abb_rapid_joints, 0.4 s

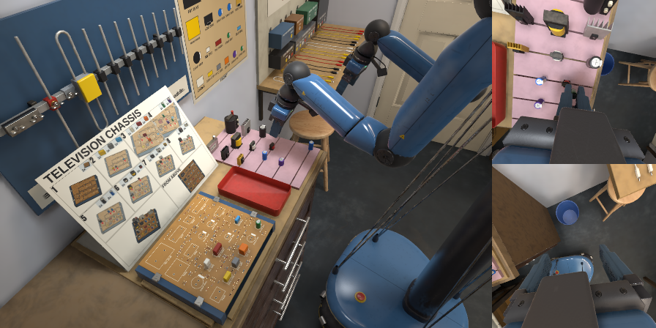R joints -10 -3 122 -3 -102 9, 456 -160 117, 30 0 -96, 0 -100 0, 94. L joints -7 7 104 -5 -96 17, 529 181 84, 26 5 -96, 20 -98 0, 12. Torso joints 811. Base. Camera 64 842 707, 49 -53 -69, -76 -64 -4
T_ROB_R: MoveAbsJ [-10.2,-2.9,121.5,-3.0,-101.6,9.0], vmax, fine, tool0;
T_ROB_R: g_MoveTo 94.0;
T_ROB_L: MoveAbsJ [-6.7,7.4,103.6,-4.7,-96.4,17.4], vmax, fine, tool0;
T_ROB_L: g_MoveTo 11.7;
Set_torso [811.0];
Set_base [0.0,0.0,0.0];

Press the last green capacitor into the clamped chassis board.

T_ROB_L: MoveAbsJ [5.7,4.4,112.7,-1.7,-101.9,5.5], vmax, fine, tool0;
T_ROB_L: g_MoveTo 0.0;
